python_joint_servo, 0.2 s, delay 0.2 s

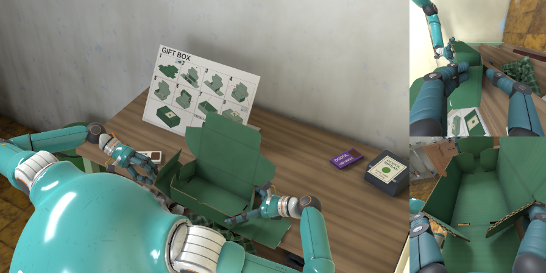R joints 46 58 -24 95 123 -67 19, 465 -142 809, -7 91 -40, 99 2 -13, 126, tips 0 -91 136, 12 86 139, -12 83 142. L joints 30 70 -18 115 124 -53 -73, 403 156 828, 3 -90 -44, 0 44 -90, 30, tips 0 24 145, 12 -23 146, -12 -23 147. Torso joints 395. Base. Camera -532 -623 2032, 65 40 -65, 52 -85 0
right.servo_j([0.795, 1.021, -0.423, 1.659, 2.151, -1.174, 0.338])
right.gripper.move(0.126)
right.move_thumb(0.000, -0.091, 0.136)
right.move_index(0.012, 0.086, 0.139)
right.move_middle(-0.012, 0.083, 0.142)
left.servo_j([0.529, 1.221, -0.310, 2.008, 2.161, -0.927, -1.269])
left.gripper.move(0.030)
left.move_thumb(0.000, 0.024, 0.145)
left.move_index(0.012, -0.023, 0.146)
left.move_middle(-0.012, -0.023, 0.147)
torso.move(0.395)
base.move(0.000, 0.000, 0.000)

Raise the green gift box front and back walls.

right.servo_j([0.799, 1.017, -0.429, 1.666, 2.143, -1.165, 0.347])
right.move_thumb(0.000, -0.099, 0.128)
right.move_index(0.012, 0.098, 0.130)
right.move_middle(-0.012, 0.094, 0.133)
left.servo_j([0.530, 1.220, -0.312, 2.009, 2.159, -0.925, -1.267])
left.gripper.move(0.032)
left.move_thumb(0.000, 0.024, 0.146)
left.move_index(0.012, -0.024, 0.146)
left.move_middle(-0.012, -0.027, 0.147)
